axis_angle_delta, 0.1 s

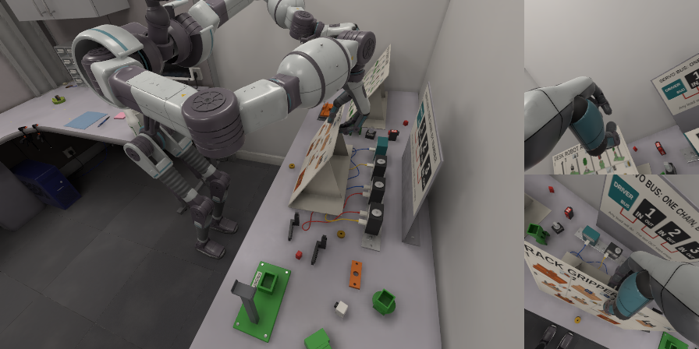R 731 30 1006, -55 0 -84, 84 0 -55, 24, tips 22 36 153, 30 80 155, 6 80 155. L 741 357 1119, 57 8 -82, -81 -11 -58, 8, tips 24 -38 133, 26 -78 135, 8 -54 93. Base. Camera 814 -751 1483, -34 66 -67, 92 37 -11

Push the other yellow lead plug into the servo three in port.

right position: 0.3 0.0 0.5; gripper: 3.1; thumb: 0.0 -0.5 0.0; index: -0.1 0.5 0.0; middle: 0.0 0.5 0.0
left position: 0.0 0.0 0.0; gripper: 0.8; thumb: 0.0 0.0 0.0; index: 0.0 0.0 0.0; middle: 0.0 -0.1 -0.1
base: 0.0 0.0 0.0
